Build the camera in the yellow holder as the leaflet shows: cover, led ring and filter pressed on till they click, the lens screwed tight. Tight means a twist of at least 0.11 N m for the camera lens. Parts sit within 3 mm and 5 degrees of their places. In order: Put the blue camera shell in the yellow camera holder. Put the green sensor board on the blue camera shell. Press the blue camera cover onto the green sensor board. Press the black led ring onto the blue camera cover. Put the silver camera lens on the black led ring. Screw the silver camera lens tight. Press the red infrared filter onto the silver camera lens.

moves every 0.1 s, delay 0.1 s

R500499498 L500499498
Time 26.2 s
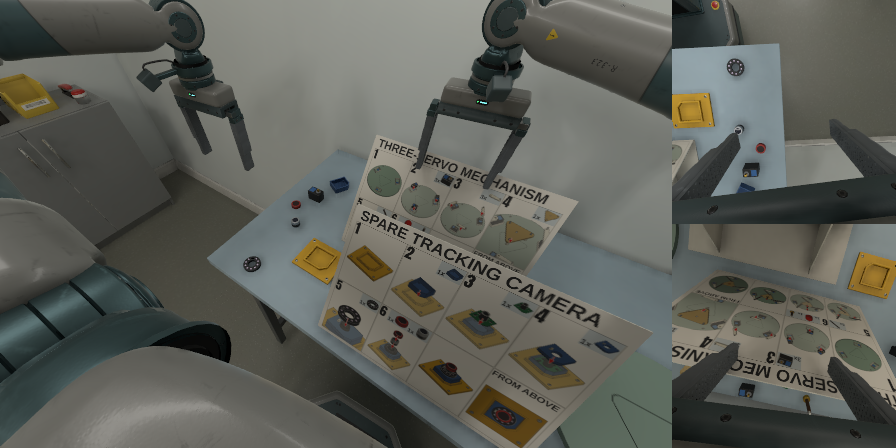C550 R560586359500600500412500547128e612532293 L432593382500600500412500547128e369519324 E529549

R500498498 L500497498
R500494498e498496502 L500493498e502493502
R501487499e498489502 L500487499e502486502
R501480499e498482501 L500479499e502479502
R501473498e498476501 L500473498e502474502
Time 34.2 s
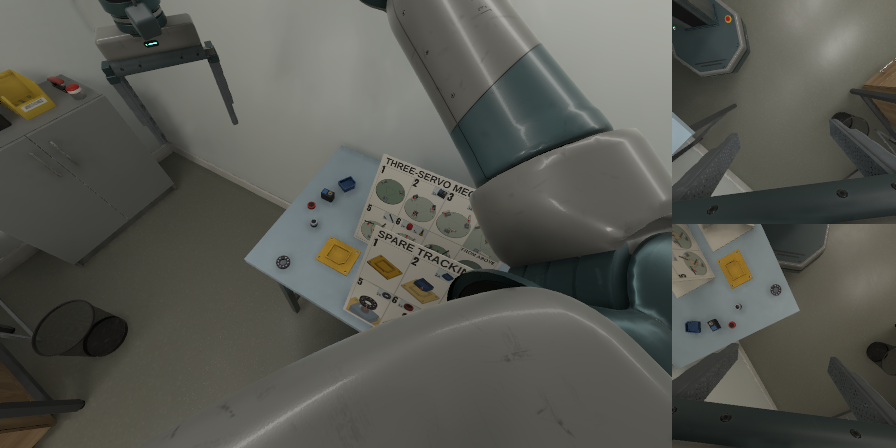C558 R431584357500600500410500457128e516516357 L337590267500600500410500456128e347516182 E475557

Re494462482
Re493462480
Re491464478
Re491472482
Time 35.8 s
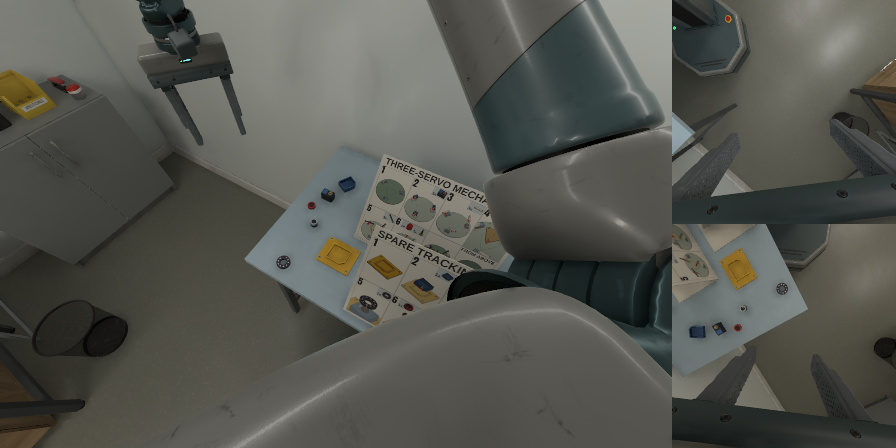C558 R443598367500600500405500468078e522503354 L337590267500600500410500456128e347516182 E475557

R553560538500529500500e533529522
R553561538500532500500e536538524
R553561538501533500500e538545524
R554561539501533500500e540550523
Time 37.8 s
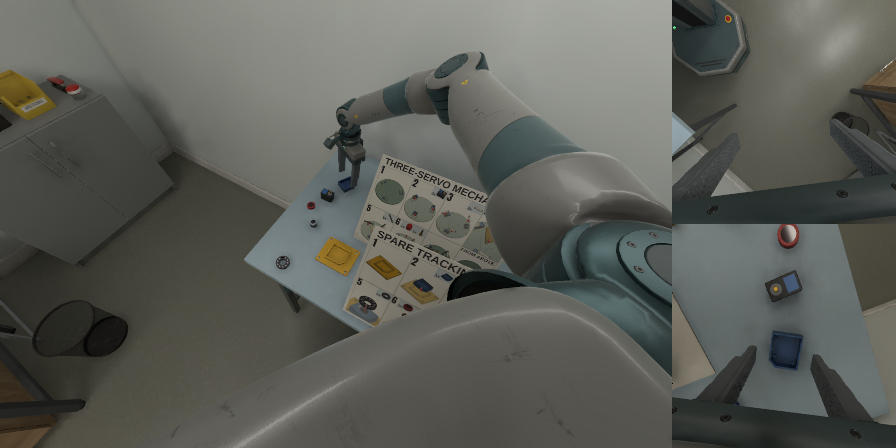C558 R510686419500600499450501587078e557569367 L336590267500600500410500456128e346516182 E475557

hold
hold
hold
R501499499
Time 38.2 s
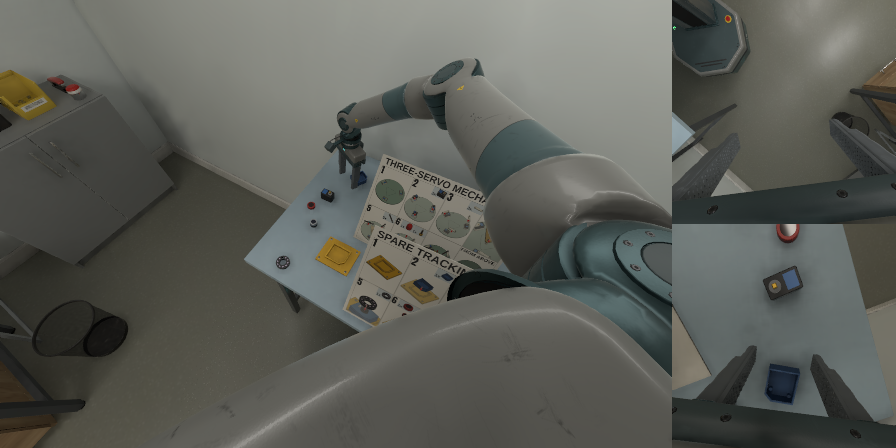C558 R510687419500600500450500587078e557570367 L336590267500600500410500456128e346516182 E475557

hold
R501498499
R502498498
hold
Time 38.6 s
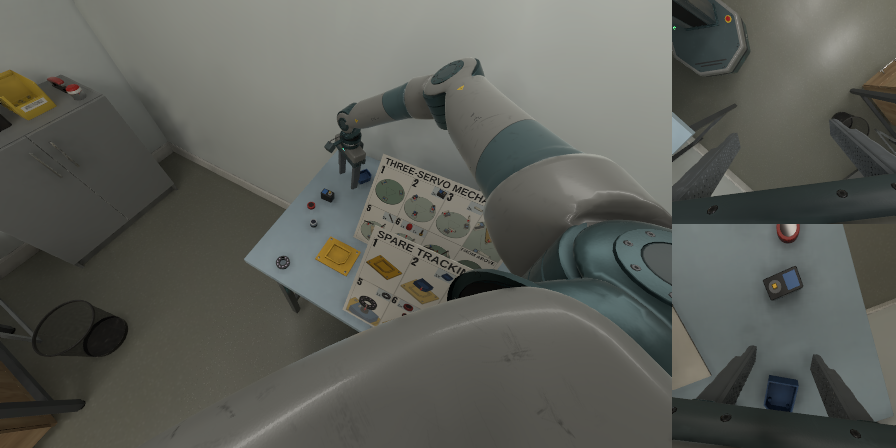C558 R510687419500600500450500587078e557570367 L336590267500600500410500456128e346516182 E475557

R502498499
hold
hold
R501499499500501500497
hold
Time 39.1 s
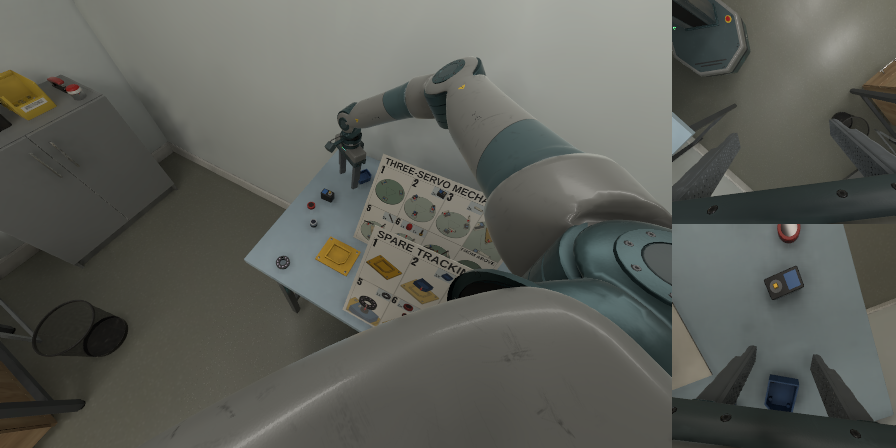C558 R510686419500600500450500587076e557570367 L336590267500600500410500456128e346516182 E475557

R501495499
R501486499
R501475499
R501464499
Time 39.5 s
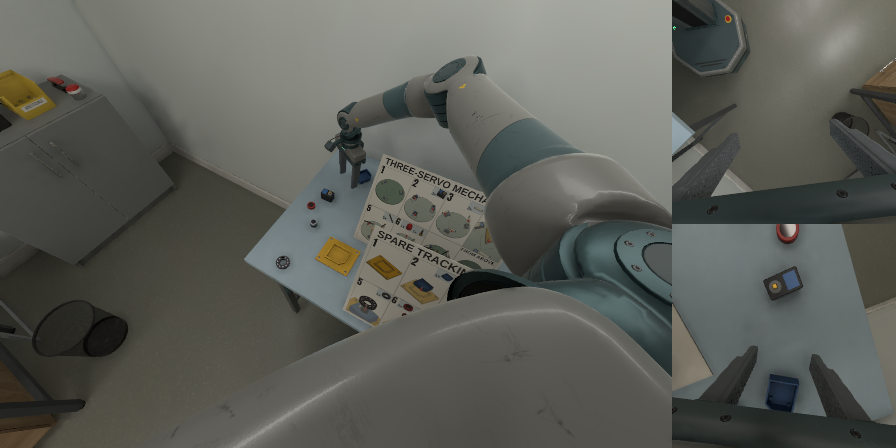C558 R510685419500600500451500587075e559568367 L336590267500600500410500456128e346516182 E475557

R501461498
R501465499
R501475499
R501486499
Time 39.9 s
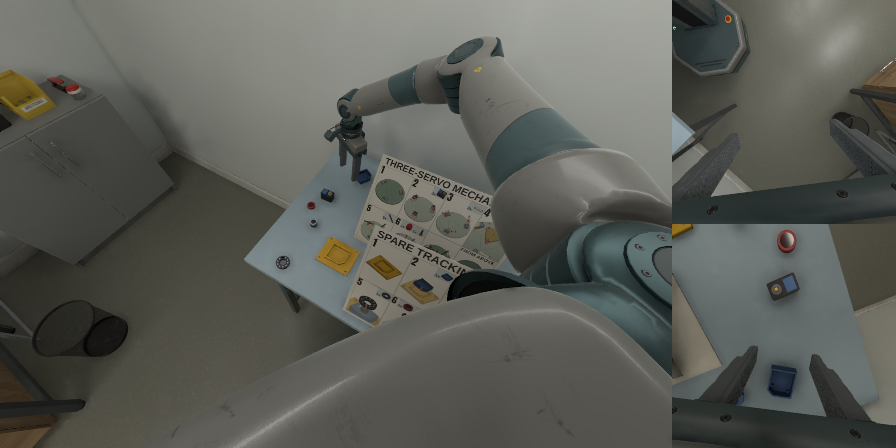C558 R510673419500600500451500587075e562560368 L336590267500600500410500456128e346516182 E475557

hold
hold
hold
B501501500
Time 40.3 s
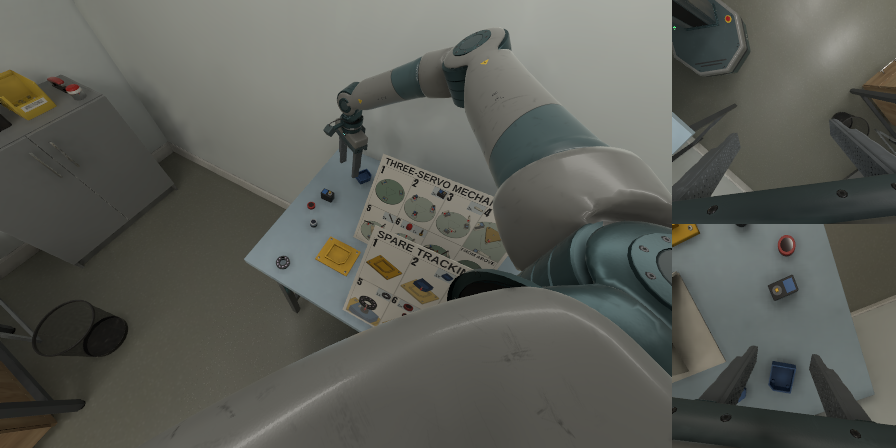C558 R510672419500600500451500587075e563559368 L336590267500600500410500456128e346516182 E475557

B508505500
B519513500
R499500500 B530521500
B535525500
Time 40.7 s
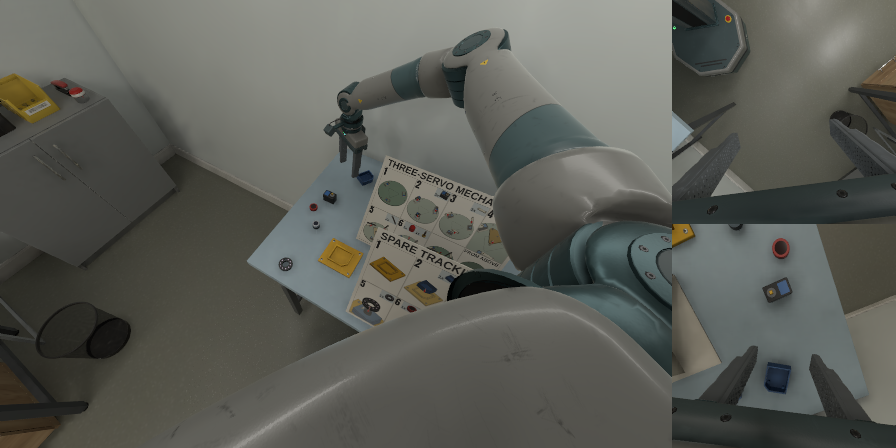C558 R509671420500600500451500587075e559560369 L335589268500600500410500456128e344516184 E475557

B533523500
B524517500
hold
hold
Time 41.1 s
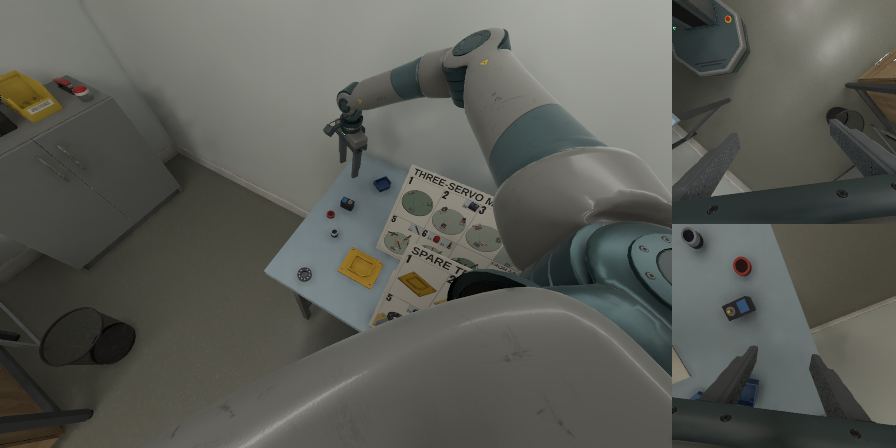C559 R512672417501600500451501587075e567558366 L338592266501600499410501456128e350516179 E475557

hold
hold
hold
hold
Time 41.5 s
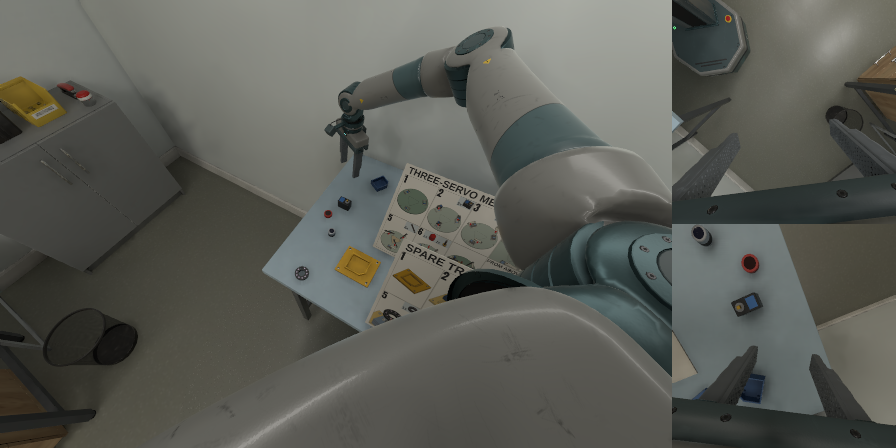C558 R509671419500600500451500587075e561559369 L336590267500600500410500456128e344516183 E475557

hold
hold
hold
hold
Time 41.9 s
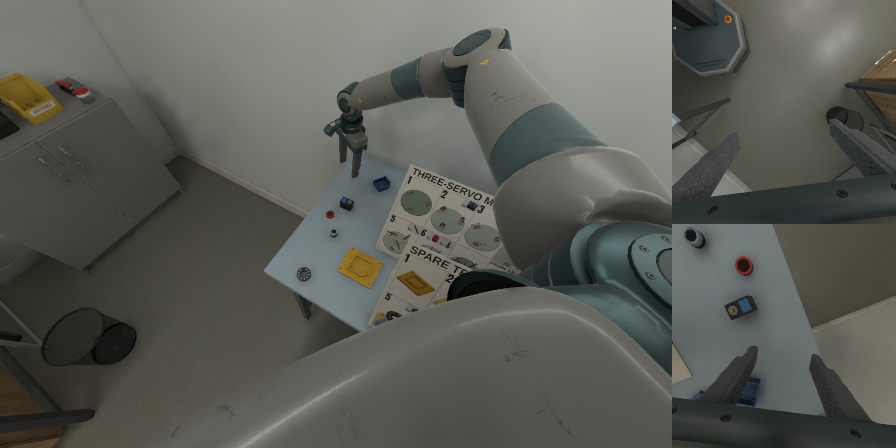C558 R511671419500600500451500587075e563559368 L336591267501600500410500456128e347516182 E475557

hold
hold
hold
hold
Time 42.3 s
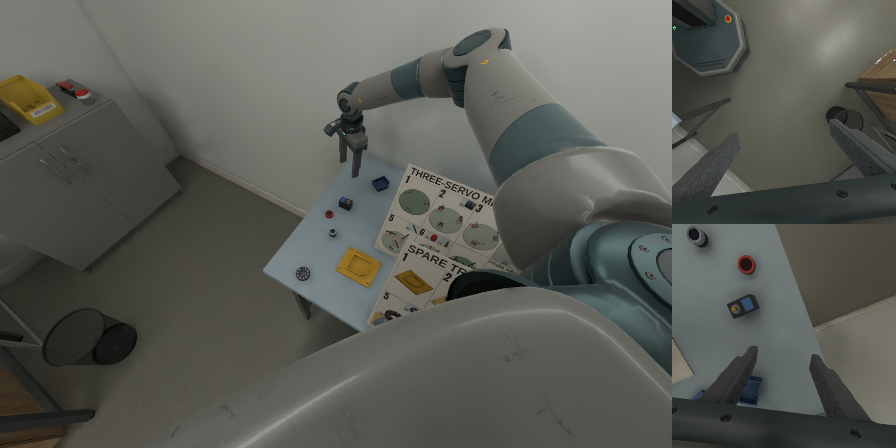C558 R510672419500600500451500587075e563559368 L336591267500600500410500456128e346516182 E475557

R510501499500505500503
R520503499500512500500
R531505500500527500500
R536507500500540501500
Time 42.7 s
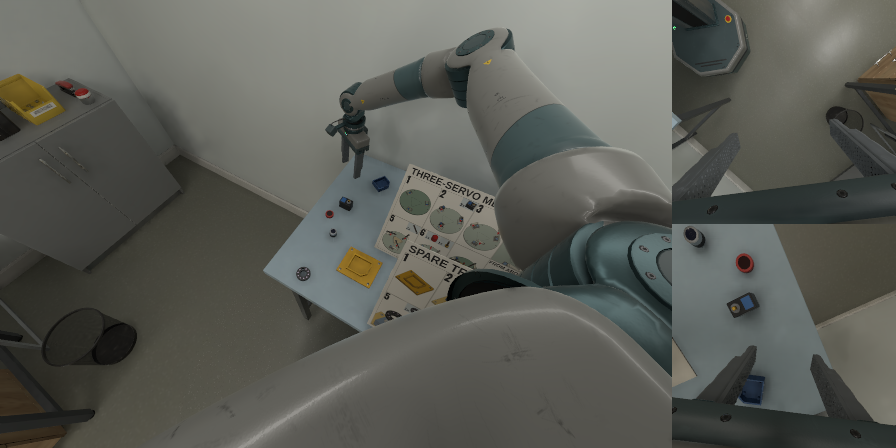C558 R516673419500600500465500594078e565559368 L336590267500600500410500456128e346516182 E475557

R538508501500551501500e525507495
R539509501500557500500e525509494
R539510501500560500500e523509494
R539510501500562500500e518506496
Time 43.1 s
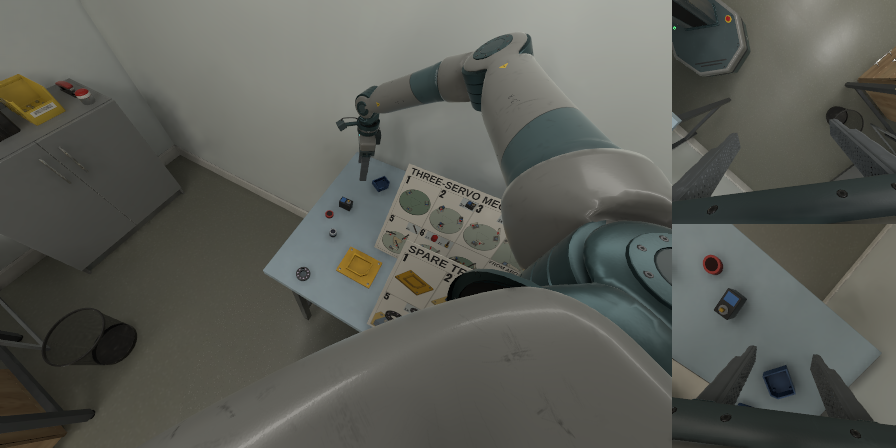C558 R527676420500600500524500597078e573561366 L336590267500600500410500456128e346516182 E475557

R538511501500562500500e517505495
R537513500500560500500e518510494
R537516500500555500500e517516494
R534519500500547500500e515518493
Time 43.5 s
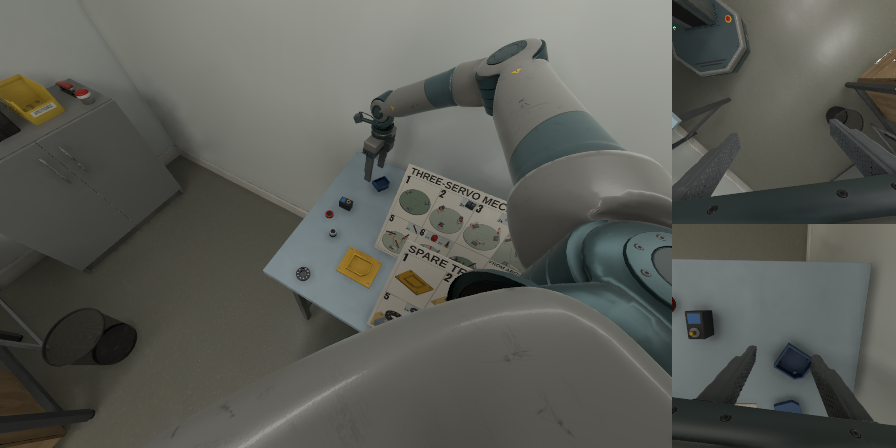C558 R537679420500600500572501569078e580563364 L336590267500600500410500456128e346516182 E475557

R526521500501533500500
R516521499
R508515499
R503509499
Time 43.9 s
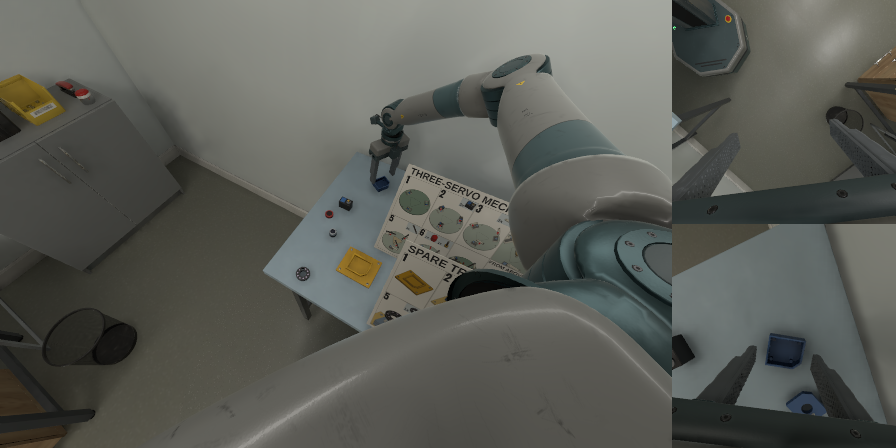C558 R543686420500600500589500546078e582568363 L336590267500600500410500456128e346516182 E475557

R501503500500501500500
hold
hold
hold
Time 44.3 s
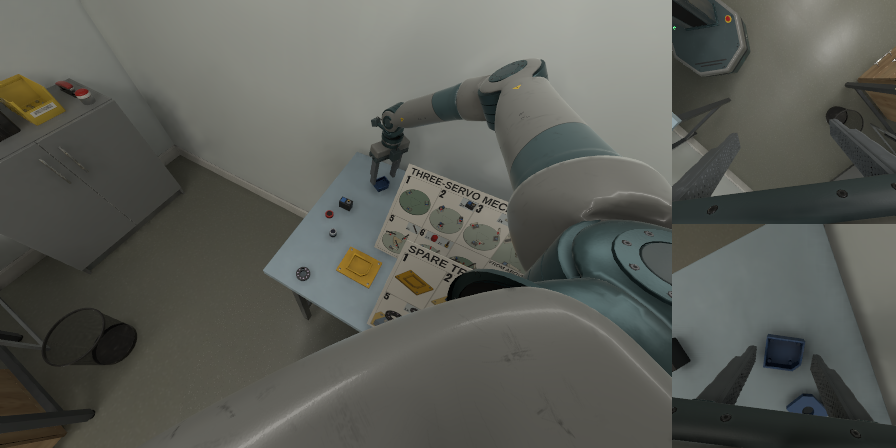C558 R543687420500600500589500545078e582568363 L336590267500600500410500456128e346516182 E475557

R501499499500500500497
hold
R501497499
R500490499
R501481499
